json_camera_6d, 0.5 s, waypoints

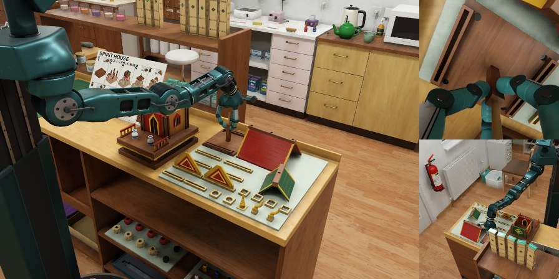R 83 -61 1489, -2 87 49, -57 40 -72, 13, tips 0 -8 153, 16 9 153, -15 9 153. Base. Camera 1627, 2 -87 -50
{"arm": {"position": [0.083, -0.061, 1.489], "rotation": [0.823, 0.293, -0.486, -0.567, 0.399, -0.720], "gripper": 0.013, "thumb": [0.000, -0.008, 0.153], "index": [0.016, 0.009, 0.153], "middle": [-0.015, 0.009, 0.153]}, "base": [0.000, 0.000, 0.000]}

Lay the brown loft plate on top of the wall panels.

{"arm": {"position": [0.082, -0.073, 1.480], "rotation": [0.823, 0.293, -0.486, -0.567, 0.399, -0.721], "gripper": 0.000, "thumb": [0.000, 0.003, 0.146], "index": [0.000, 0.000, 0.144], "middle": [0.001, 0.000, 0.144]}, "base": [0.000, 0.000, 0.000]}
